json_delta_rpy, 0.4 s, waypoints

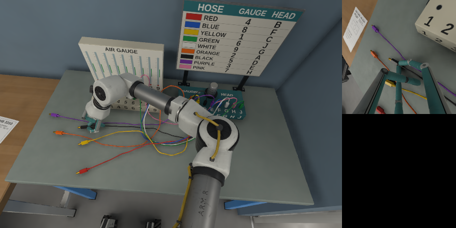R 567 153 13, -4 51 -86, 6 -86 -51, 33, tips 0 53 154, 7 1 199, -7 3 199. Base. Camera 236 -191 692, 54 -1 -84, 7 -100 6

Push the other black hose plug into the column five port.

{"arm": {"position": {"x": 4.3, "y": -4.1, "z": 23.6}, "rotation": {"roll": -4.1, "pitch": -0.8, "yaw": 2.9}, "grip": 0.18, "thumb": {"thumb_x": 0.0, "thumb_y": 0.1, "thumb_z": -0.1}, "index": {"index_x": -13.3, "index_y": -0.9, "index_z": -4.3}, "middle": {"middle_x": 14.1, "middle_y": -2.9, "middle_z": -5.1}}, "base": {"forward": 0.0, "left": -0.1, "turn_left": 0.0}}
